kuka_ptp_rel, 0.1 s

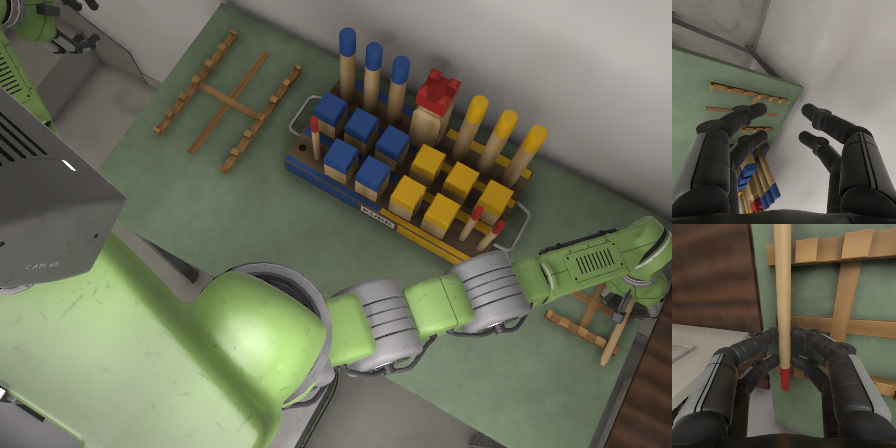R joints 41 46 14 18 5 -77 -104, 514 -663 24, 0 -34 -94, 1 94 -34, 11, tips 18 -12 148, 18 14 148, -18 14 148, -18 -13 148. L joints 53 -20 64 93 148 155 -75, 413 431 267, 56 -9 -83, 77 42 48, 38, tips 18 27 147, 18 -27 147, -18 -27 147, -18 27 146. Torso joints 723. Base. Camera 52 -308 1199, 26 17 -95, 50 -87 -2

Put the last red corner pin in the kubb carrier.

R: PTP_REL {A1 0.00, A2 -0.07, A3 0.08, A4 0.03, A5 0.01, A6 -0.04, A7 0.01}
R: GRIP(0.0)
R: SET_thumb({thumb_x 0.0, thumb_y 9.2, thumb_z -4.7})
R: SET_index({index_x 0.0, index_y -12.3, index_z -6.3})
R: SET_middle({middle_x 0.0, middle_y -13.2, middle_z -6.5})
R: SET_ring({ring_x 0.0, ring_y 12.6, ring_z -6.5})
L: GRIP(37.7)
